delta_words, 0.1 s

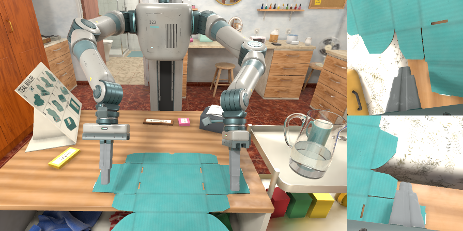R -198 470 474, -1 85 -52, -100 0 1, 0. L 187 488 468, -1 85 -53, 1 53 85, 0. Base. Camera 547, 0 47 88, 100 -1 0

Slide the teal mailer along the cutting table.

R right 1 down 18 away 1 open 2 L right 1 down 16 away 2 tipaway 0 B500500500
